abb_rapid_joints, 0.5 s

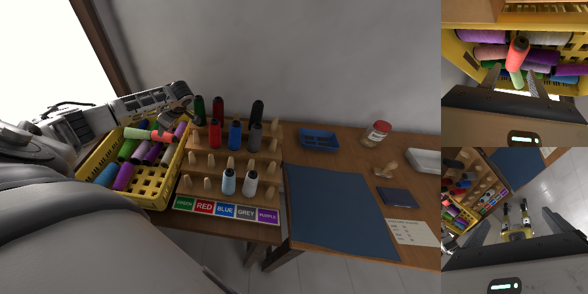R joints 151 14 -121 75 -32 99 -132, 396 -73 571, 0 0 -100, 0 -100 0, 110. L joints 31 59 -39 88 36 -100 -64, 407 512 128, -10 51 -85, -98 -19 0, 56. Torso joints 473. Base. Head 34 48. Camera 105 44 585, 56 37 -74, 56 -83 0
T_ROB_R: MoveAbsJ [151.1,13.9,-121.3,74.8,-31.8,98.8,-131.7], vmax, fine, tool0;
T_ROB_R: g_MoveTo 110.0;
T_ROB_L: MoveAbsJ [31.3,59.1,-39.0,87.9,36.1,-100.4,-63.7], vmax, fine, tool0;
T_ROB_L: g_MoveTo 55.8;
Set_torso [473.1];
Set_base [0.0,0.0,0.0];
Set_head [34.0,47.9];

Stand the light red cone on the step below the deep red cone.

T_ROB_L: MoveAbsJ [29.0,55.0,-41.4,82.4,32.6,-94.4,-62.4], vmax, fine, tool0;
Set_head [33.9,47.9];
